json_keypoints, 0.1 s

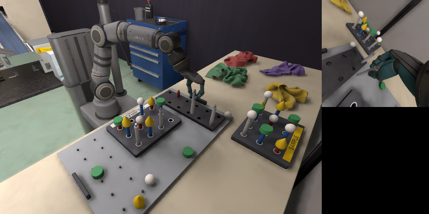R 503 173 153, 1 0 -100, 98 22 1, 7, tips 13 29 104, 20 49 105, 5 49 105. Base. Camera 799 -297 514, -57 55 -61, 70 71 -1
{"arm": {"points": [502.2, 172.4, 273.1, 489.9, 169.7, 152.9, 516.6, 175.7, 153.2], "thumb": [13.3, 28.9, 104.4], "index": [20.0, 48.9, 105.2], "middle": [5.0, 48.8, 105.3]}, "base": [0.0, 0.0, 0.000]}

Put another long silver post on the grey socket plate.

{"arm": {"points": [463.0, 119.6, 262.9, 452.3, 117.3, 143.0, 471.7, 122.2, 142.8], "thumb": [12.9, 34.4, 103.1], "index": [19.8, 46.6, 104.4], "middle": [5.6, 46.1, 104.6]}}
